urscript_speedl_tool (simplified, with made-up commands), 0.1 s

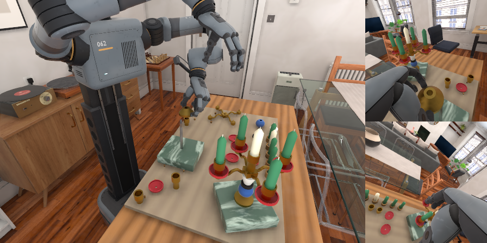R 116 162 603, 0 100 0, 75 0 -67, 96, tips 17 -13 122, 29 106 123, 6 107 125, -18 107 121. L 17 361 640, -42 88 -22, -53 -4 84, 29, tips 17 -17 110, 27 -79 110, 6 -45 63, -14 -43 57. Base. Camera 567, -1 53 85, 100 1 0

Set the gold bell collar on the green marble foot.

right: speedl(in_tool([0.000, 0.000, 0.000, 0.00, 0.00, 0.00]), a=5)
right: rq_move(0)
right: set_thumb([0.000, 0.000, 0.000])
right: set_index([0.000, 0.000, 0.000])
right: set_middle([0.000, 0.000, 0.000])
right: set_ring([0.000, 0.000, 0.000])
left: speedl(in_tool([0.032, 0.004, 0.037, -0.04, 0.00, -0.02]), a=5)
left: rq_move(218)
left: set_thumb([0.000, 0.000, 0.000])
left: set_index([0.000, 0.000, 0.000])
left: set_middle([0.000, 0.000, 0.000])
left: set_ring([0.000, 0.000, 0.000])
set_base([0.000, 0.000, 0.00])
